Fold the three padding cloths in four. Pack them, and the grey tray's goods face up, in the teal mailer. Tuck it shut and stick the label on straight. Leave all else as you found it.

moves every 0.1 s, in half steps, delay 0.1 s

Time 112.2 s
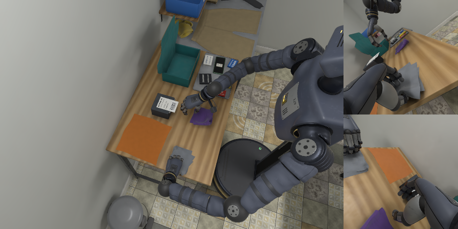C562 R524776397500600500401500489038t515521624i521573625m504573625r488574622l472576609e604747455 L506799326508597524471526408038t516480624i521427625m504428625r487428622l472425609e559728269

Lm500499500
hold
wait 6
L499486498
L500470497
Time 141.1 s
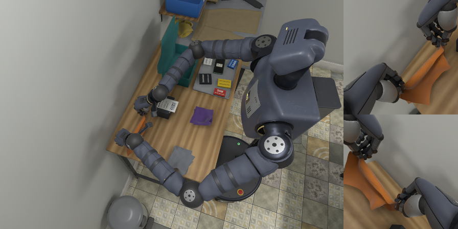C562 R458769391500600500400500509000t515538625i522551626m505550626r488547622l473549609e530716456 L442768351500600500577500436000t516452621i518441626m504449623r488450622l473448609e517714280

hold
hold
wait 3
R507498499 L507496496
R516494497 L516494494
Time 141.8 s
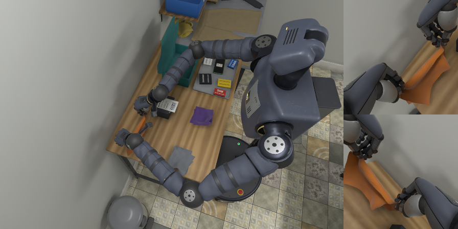C562 R459769391500600500400500509000t515538625i522551626m505550626r488547622l473549609e530716456 L443768351500600500577500436000t516452621i518441626m504449623r488450622l473448609e518714279

R525492492 L523494491
R531490490 L532492488
R539488488 L540490485
R544488487 L544490484
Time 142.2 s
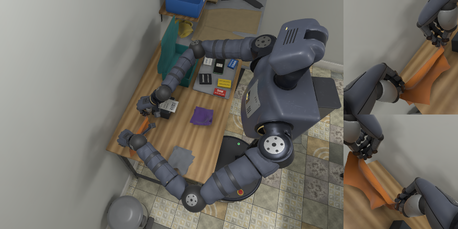C562 R465767389500600500400500509000t515538625i522551626m505550626r488547622l473549609e531717457 L449766349500600500577500436000t516452621i518441626m504449623r488450622l473448609e521714273

R545492485 L545494485500502500500
R545496485 L547496484
R548498483 L548498483
R551500483 L550500481e526492462
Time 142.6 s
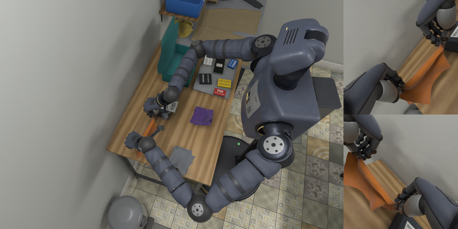C562 R474765386500600500400500509000t515538625i522551626m505550626r488547622l473549609e532719458 L458765346499600500576500435000t516452621i518441626m504449623r488450622l473448609e526714265

R554502480 L554504480
R556504479 L556504479
R553506479e503512495 L554506480
R545508482e502508496 L544506484
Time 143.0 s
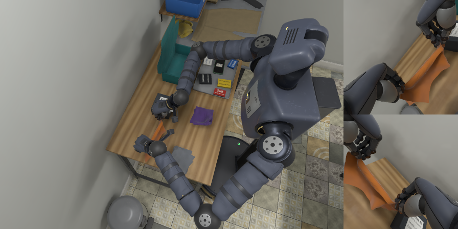C562 R485766382500600500400500509000t515538625i522551626m505550626r488547622l473549609e534721457 L469766341499600500576500435000t516452621i518441626m504449623r488450622l473448609e533713257

R528510490 L526510491
R510516497499500498500 L510516497500500497500
R488528505499500496500 L488528505499500496500
R473538512498500494500 L472538510498500494500
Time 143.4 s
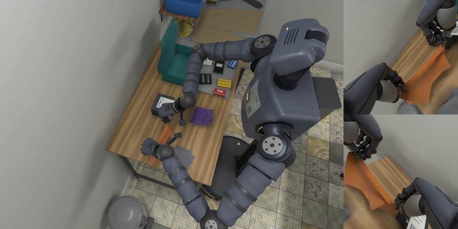C562 R490769380501600500400501509000t515538625i522551626m505550626r488547622l473549609e534723457 L474768339500600500576500435000t516452621i518441626m504449623r488450622l473448609e534714256

R465540514498500494500 L468540514498500494500
R465538514498500494500 L465538514499500496500
R466534513498500494500 L465534514499500496500
R465530514498500494500 L463530513498500494500
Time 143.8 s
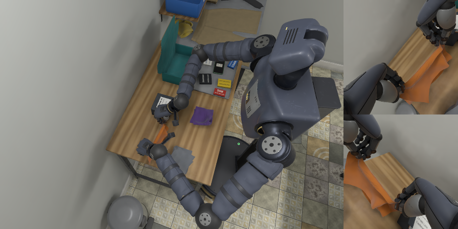C562 R482778383506600498401506509000t515538625i522551626m505550626r488547622l473549609e535725457 L466778343505600498576495435000t516452621i518441626m504449623r488450622l473448609e529718264

R462528514498500494500e496496498 L463528513498500494500
R462528514496500495500e495496497 L462530514498500494500
R463530513496500495500 L465532514498500494500
R466532513498500494500 L466530513498500494500
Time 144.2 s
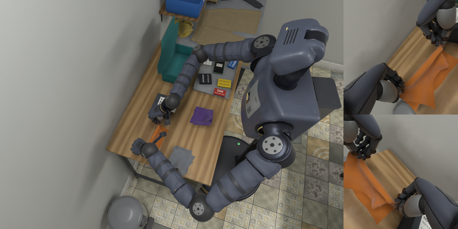C562 R474784386510599496401511509000t515539625i522551626m505550626r488547622l473549609e535725456 L459785345510599497576490435000t516452621i518441626m504449623r488450622l473448609e524720273

R466532513498500494500 L466530513498500494500
R466532513498500494500 L466532513496500495500
R466532513498500494500 L466534513496500495500
R466532513498500494500 L463534513498500494500
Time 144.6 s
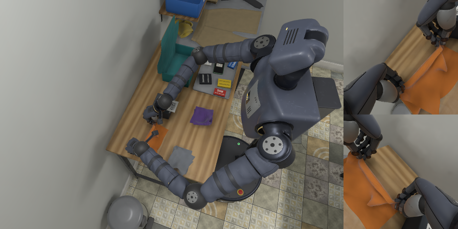C562 R467792389516599494402516508000t515539625i522551626m505550626r488547622l473549609e534726453 L452792348515599494575485436000t516452621i518441626m504449623r488450622l473448609e520722283

R466534513498500494500 L463532513498500494500
R466532513498500494500 L466532513498500494500
R468524512 L469526513
R471516512 L471516512
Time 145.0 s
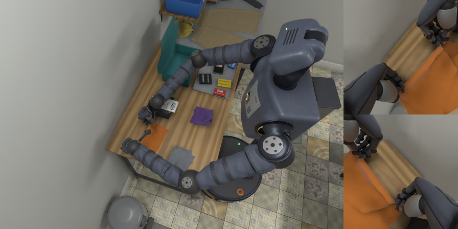C562 R460798391520598493402520508000t515539625i522551626m505550626r488547622l473549609e532726447 L444798351520598493574480436000t516452621i518441626m504449623r488450622l473448609e516723298

R477510509500500500500 L475508508
R482506507 L483504504
L491502502
hold
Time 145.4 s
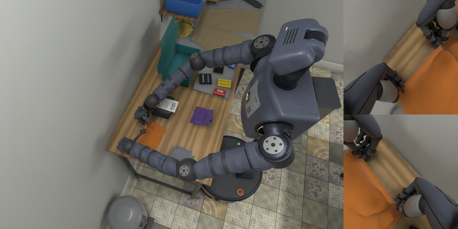C562 R456800393520598492402521508000t515539625i522551626m505550626r488547622l473549609e531726445 L440799352519598493574481436000t516452621i518441626m504449623r488450622l473448609e515723305

R500500500
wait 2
Rm500495497 Lt503481490l500499500
Rt501511496i499497498m499501499r499506501l499506501 Lt501491495i502512495m500498500r499494501l499494500
Rt500495499i499511501m499514501r499515501l498515501 Lt500511502i502498499m500487502r500489500l499489501
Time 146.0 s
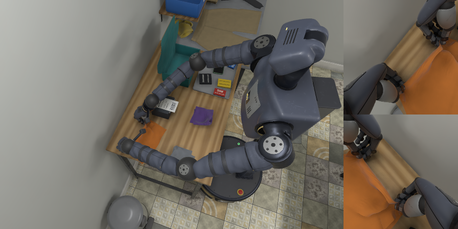C562 R456800393520598492402520508000t515539625i522551626m504551626r488547622l473549609e531726445 L440800352519598493574481436000t516452621i518441626m504449623r488449622l473447609e515723305

Rt500483500i499520500m500518500r499523500l499521500 L500500500t498526504i502488500m500482502r500480500l499483500
Rt500479500i500519499r500517500l500517500 Lt498529504i501486500l500484500
Rt500486500m500511499r501508499l501509499 Lm500489500r500488500
Rr501506499l501507499 Lt500507500i500496500r500495500l501494499
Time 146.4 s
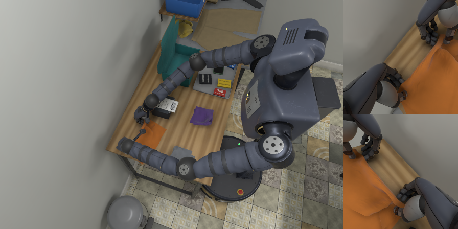C562 R456800393520598493402520508034t515522624i521572625m504570626r487570622l471571610e531726445 L440800352519598493574481436035t515479624i521427625m504430625r488428622l472427610e515723305

Lm500497500
Rr500503500
Ll500499500
hold
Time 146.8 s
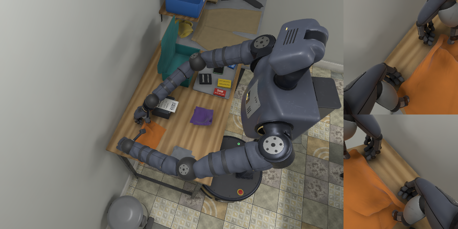C562 R456800393520598493402520508038t515520624i521573625m504573625r487573622l472576609e531726445 L440800352519598493574481436038t515480624i521427625m504427625r487426622l472424609e515723305

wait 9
R498486501 L498488501
R497472503500500503500e495484512 L497472503
R497458503501500504500 L497458500500498503500
R500450500502500506500 L499450498501498504500
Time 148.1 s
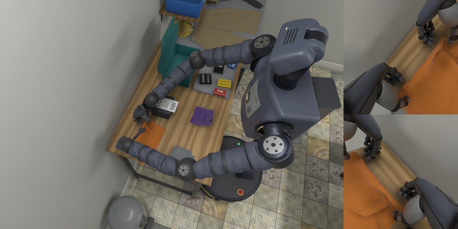C562 R455793393518598493402518508038t515520624i521573625m504573625r487573622l472576609e530724447 L440793353518598493575482436038t515480624i521427625m504427625r487426622l472424609e514721302

R506448498503500510500 L506448492503500510500e501484439
R516452494506498516500 L515452484506502513500
R526456491507498518500 L526458472507504518500
R531458490507498518500 L534462466507504518500
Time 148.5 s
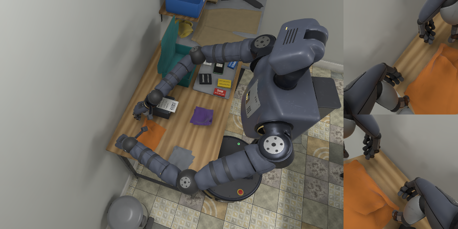C562 R459783392506600497401506508038t515520624i521573625m504573625r487573622l472576609e531722453 L443783349506600497575493435038t515480624i521427625m504427625r487426622l472424609e517718286

R530470493504498515500 L534470466506504513500
R526482494503498510500 L526480475505502509500
R515492496 L514490488504502505500
R504498499 L505498496
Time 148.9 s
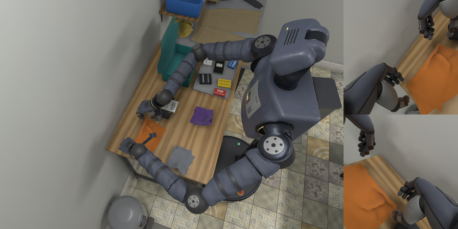C562 R463779391500600500400500507038t515520624i521573625m504573625r487573622l472576609e533722456 L447779344500600500574500433038t515480624i521427625m504427625r488426622l472424609e522718274

R498500501500500500500 L500500500500500500500
hold
L500500500
R503500500t500504500i500497500m500496500r500496500l500496500 Lt500497500i500504500m500504500r500504500l500504500
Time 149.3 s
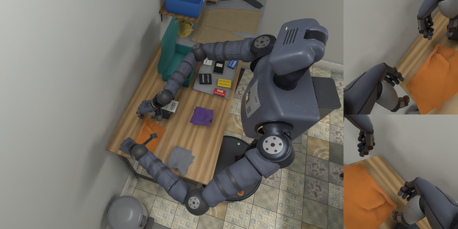C562 R463779391499600500400499507038t515520624i521573625m504573625r487573622l472576609e533722457 L447780344500600500574500433038t515480624i521427625m504427625r488426622l472424609e522718274

R507502496i500496500e497496500 L502500499500498500500t500496500
R513504491 L503502495500494500500t500500501i500501500m500499500
R520504486500502500500t500504500i500499500 L506508492500490500500t500494499i500503499m500501499
R527506480t500501500i500499500 L509510489500488500500t500498500i500501500m500501500
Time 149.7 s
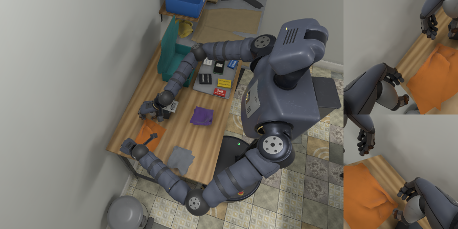C562 R466780389499600500400499508029t515525624i521569625m504569625r487570622l472572609e533722456 L448781343500600500578500437030t515475624i521431625m504429625r488430622l472428609e523719273

R533510477t500504499i500498500m500499500 L511514488500486500500t500495499i500503500
R534514479502502499500t500499500i500500501 L511518485500482500500t500492498i500505499m500503500
R532518478 L511520488500482500500t500499500i500501500m500500501
R529522481 L511522488500482500500t500504501i500498500
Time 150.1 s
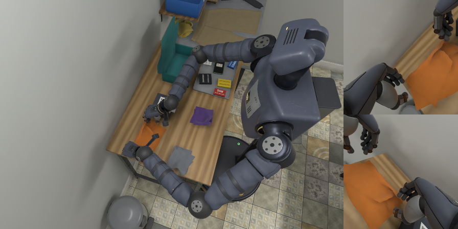C562 R473784384500600500400500509029t515525624i521569626m504568625r487569622l472572609e534725454 L450785340500600500585500447023t515471623i521434625m504431625r488430622l472428609e526721271

R527526482500502500500 L509526489500482500500
R522526486 L509528492500482500500t500503501
R521528490500502500500e505512493 L507528496500482500500m500500499e507512502
R518530493e505510493 L507528496500482500500
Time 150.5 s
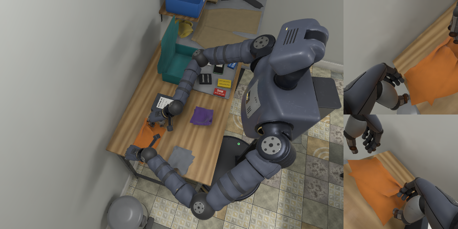C562 R477789382500600500400500510029t515525624i521569626m504568625r487569622l472572609e536729452 L452790339500600500591500458029t515475624i521432625m504431626r488430622l472428609e528724271

R515532496 L506530498500486500500
R513536497 L506534498500490500500
R510538497 L504534499500492500500
R506536498 L503532500498492501500
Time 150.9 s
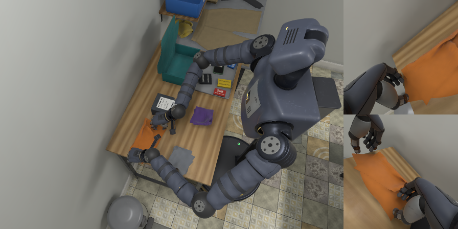C562 R480797381500600500401500510029t515525624i521569626m504568625r487569622l472572609e538732451 L453797338500600500594500467029t515475625i521431625m504431625r488430622l472428609e529728273

R504530499 L503526500
R503520500 L503518500500496500500
R503510500
L501502502
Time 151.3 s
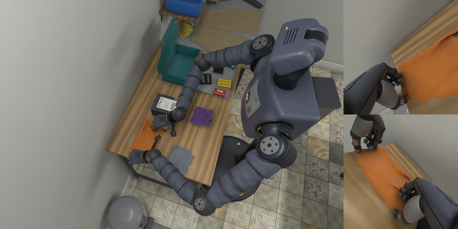C562 R481801381500600500401500510029t515525624i521569626m504568625r487569622l472572609e539734450 L453801338500600500595500469029t515475625i521431625m504431625r488430622l472428609e530730274

R500500500 L500500500
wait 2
R498504501 L498502501
R496506501 L496504501
R497508500 L496504501
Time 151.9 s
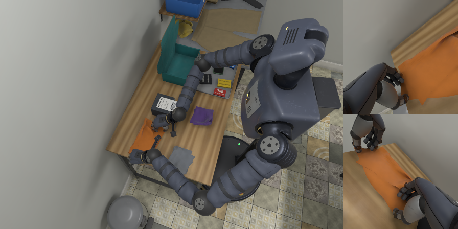C562 R480801381500600500401500510029t515525624i521568626m504568625r487569622l472572609e539734450 L453801338500600500595500469029t515475625i521431625m504431625r488430622l472428609e530730275

R500508500 L497504500
L500504500
Ri500501499 L500506500
hold
hold
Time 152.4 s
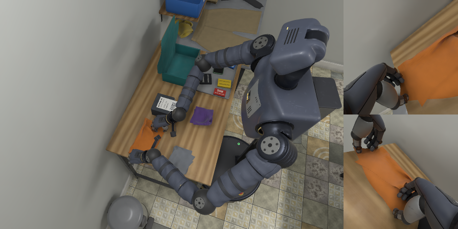C562 R480802380500600500401500510029t515525624i521569625m504568625r487569622l472572609e539734449 L453802338500600500595500469029t515475624i521431625m504431625r488430622l472428609e530730275

hold
Rt500502500r500495500l500494500 Lt500495500i500503501m500503501r500505500l500504500
Rt501508499i500497500m500498500 L499508498m500504501l500505500
Rt501514497i500494499m500496499 Lt500494500i500505500m500505500r500506500l500505500
Rt502515496i500493499m500495499r500498500 Lt500495500i500507500m500506500r500506500l500505500
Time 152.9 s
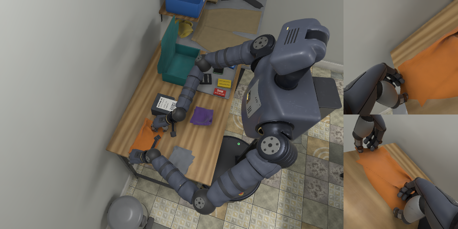C562 R480802381500600500401500510020t515532623i521566624m504567625r487565622l472566609e539734449 L453802338500600500595500469022t515471625i521434626m504435626r488435622l472433609e530730275

R498506501t501511497i500494499m500495499r500497500l501498500 L502510499t500495500i500507500m500506500r500506500l500505500
R500506500t501507498i500495499r500497500l501497500 Lt500495500i500506500m500506500r500506500l500505500
R500506500m500497500r500497500 Lt500494500i500507500m500506500r500506500l500505500
R499500498t498490504i500503502m500500502r500497500l500497500 L497502500500500500500t500494500i500507500m500506500r500506500l500505500
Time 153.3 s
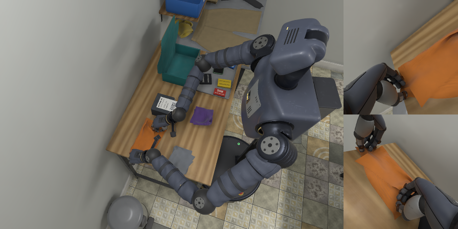C562 R480802381499600500401499510002t517543620i521560623m504561623r487562622l473564609e539735449 L453801339500600500595500469010t515467625i521442626m504442626r487443622l472439609e530731275

Rt498491505i500502503m500498502r500495500l500495500 L497502500t500494499i500507499m500506499r500506500l500505500
R498502501t499494504i500501502m500498502r500495500l500495500 Lt500494499i500508498m500506499r500506500l500505500
Rt500501501i500497500m500496500r500495500l500495500 Lt500494500i500507499m500506500r500506499l500505500
Rt500504500i500495500m500495500r500495500l500495500 Lm500505500l501505500
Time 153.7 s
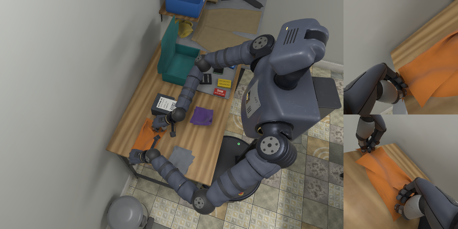C562 R480802380500600500401499510007t515537624i521559625m504558625r487555622l472557609e539734449 L452801339500600501595501469000t515462625i522448626m504450626r487452622l472446609e530731275

Rt500504500m500494500r500495500l500495500 Lt500493499m500504500l501505500
Rt500504500i500496500m500495500r500495500l500495500 Lt501491497i499506498m500502499r500501500
R498502501t500504500i500495500m500495500r500494500l500495500 L500500500t502484495i499509497m501504498
R500494500t499505500i500495500m500494500l500496500 L502492499t503478491i498512495m501505496l500501500
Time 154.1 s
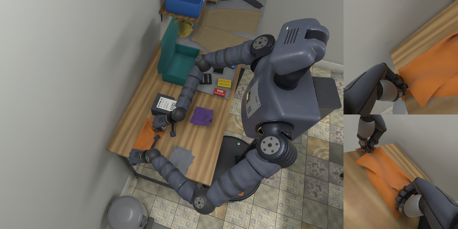C562 R480801381500600500401500510000t516540624i521554626m504553626r487549622l472552609e539734449 L452801339500600500595500469000t514462626i522449626m504451626r487453621l473450609e530730275

R498484501t499505500i500495500m500494500 L500480500t503477491m501505497
R498472501t500505500i500494499 L501470502
R498466501t500505499i500496499m500498499 L504464505t503479492i499513495
R498464501t501512496i499492497m501496498 L504464505
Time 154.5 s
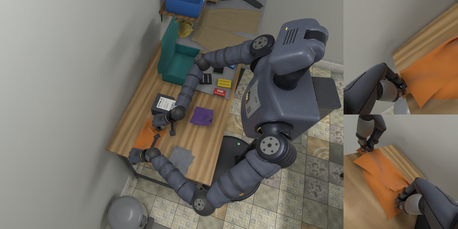C562 R479796381500600500401500510000t515542626i521551626m503548626r487547622l472549609e538733451 L453795339500600501595501469000t514460625i521448626m505451625r487453621l473451609e530729273

R498464501t500502498i500499499m501502499r500504500l500503500 L501464504
R497464500t500501499l500504500 L501466502499500498500
R497470500t500503499i500498499e490484506 L501470502
R498476501t501510497i499494498m500498499 L503476503
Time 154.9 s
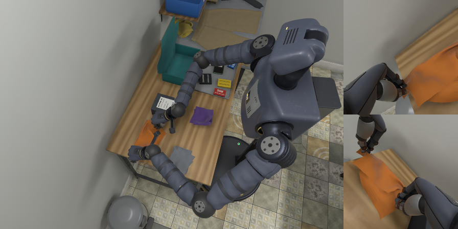C562 R479789381500600500401500510000t515542625i522552626m504550625r487550622l472553609e537730452 L453789340500600500595500469000t514460625i522449626m505451625r487453621l473451609e529726272

R498484501t500506498i499496499m500499499 L501484502
Rt500504499
Ri499496499
Rm500499500 L500500500
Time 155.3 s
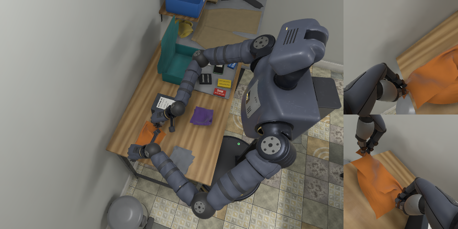C562 R479787381500600500401500510000t515542625i521552626m504550625r487551622l472553609e536729452 L453787340500600500595500469000t514460625i522449626m505451625r487453621l473451609e529726271

Rt501504499i500497499
Rt501503499
Rm500500499
hold
hold
Rt500504499m500499500
hold
Rt500504498
Rt500503499
hold
Rt501504499
hold
hold
hold
hold
hold
hold
Rt500503499
hold
hold
hold
hold
hold
hold
hold
hold
hold
hold
hold
hold
hold
hold
hold
Rt501504499
hold
hold
hold
hold
hold
hold
hold
hold
hold
Rt500503499
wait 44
Rt500501499i500500499m500502500r500502500l500502500
Rt501493500i500509501m500510501r500508500l499509501
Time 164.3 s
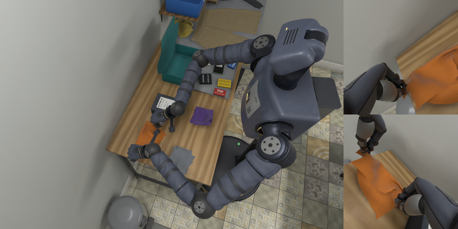C562 R479787381500600500401500510000t514542624i522553626m504551625r487552622l472554609e536729452 L453787340500600500595500469000t514460625i522449626m505451625r487453621l473451609e529726271

Rt500484500i500514500m500515501r500512500l499515500
Rt500483500i500515500m500516500r500516500l499514500
Rt500488500i500510499r500511500l501510499
Rm500506500r500508500l501506499
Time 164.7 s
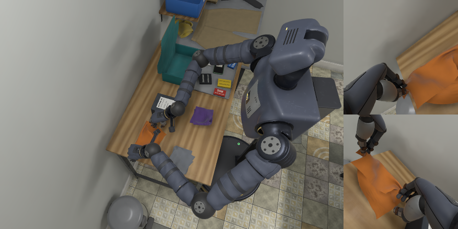C562 R479787381500600500401500510029t515525625i521568626m504569625r487568622l472570609e536729452 L453787340500600500595500469000t514460625i522449626m505451625r487453621l473451609e529726271

Rm500502500r500503500l501503500
hold
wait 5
R502504496500504500500
R504508492500506500500
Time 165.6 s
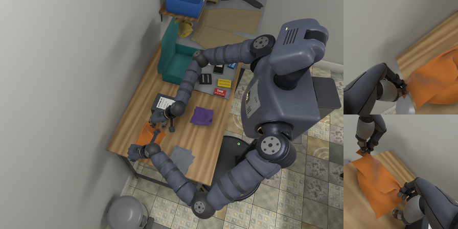C562 R479787381500600500401500511031t515524625i522569625m504570625r487570622l472573610e536729452 L453787340500600500595500469000t514460625i522449626m505451625r487453621l473451609e529726271

R505514488500508500500
R504518486500512500500
R504520486499512498500
R502522487500512500500
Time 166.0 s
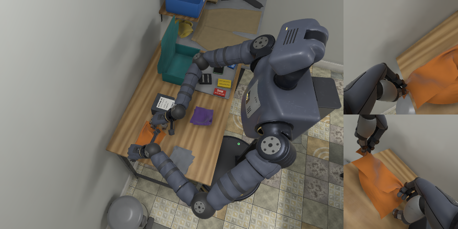C562 R479791378500600500402500519031t515524625i522569625m504570625r487570622l472573610e536732447 L453787340500600500595500469000t514460625i522449626m505451625r487453621l473451609e529726271

R504524489500512500500
R504526492500510500500
R502528493500508500500
R502530493500506500500
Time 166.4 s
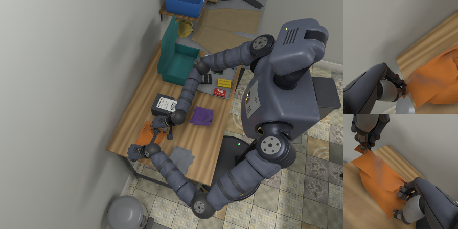C562 R480797376500600500403500526031t515524625i522569625m504570625r487570622l472573610e537736443 L453787340500600500595500469000t514460625i522449626m505451625r487453621l473451609e529726271

R502524496
R502518499
R500510500500502500500
hold
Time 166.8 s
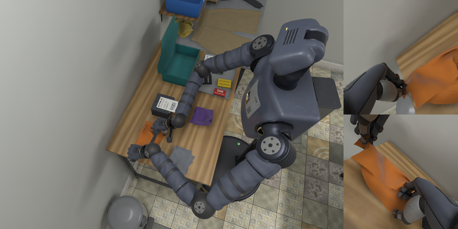C562 R480801375500600500404500528031t515524625i522569625m504570625r487570622l472573610e538737441 L453787340500600500595500469000t514460625i522449626m505451625r487453621l473451609e529726271

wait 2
R500500500
R500504500
R500506500
R502506499
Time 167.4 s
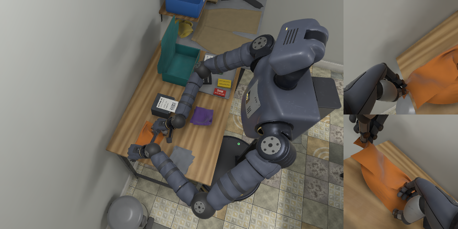C562 R480801375500600500404500528031t515524625i521569625m504570625r487570622l472573610e538738440 L453787340500600500595500469000t514460625i522449626m505451625r487453621l473451609e529726271

R500506500
Ri499501500
R501506502
hold
